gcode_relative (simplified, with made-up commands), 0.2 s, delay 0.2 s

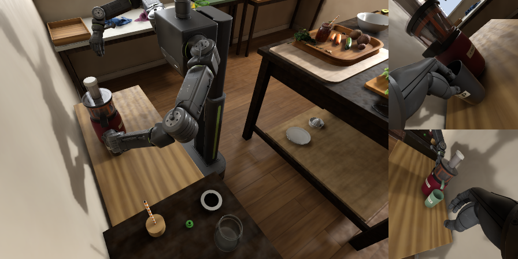R 370 -400 310, 9 12 -99, 57 81 15, 24, tips 12 21 105, 20 58 105, 5 58 105, -8 33 56, -18 33 50. L 494 89 111, 4 -28 -96, -18 94 -29, 0, tips 11 -31 104, 20 -42 105, 3 -43 105, -9 -36 47, -18 -35 43. Base. Camera 501 835 887, -35 -58 -73, -86 51 0

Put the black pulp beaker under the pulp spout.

T1 G91 G1 X0.0 Y0.0 Z0.0 A0.0 B0.0 C0.0 S24.5
T2 G91 G1 X0.1 Y-0.2 Z-0.4 A0.0 B0.0 C0.0 S1.9
T2 M100 (thumb) 0.1 3.6 0.6
T2 M100 (index) 0.5 -2.6 0.6
T2 M100 (middle) 0.1 -3.0 0.6
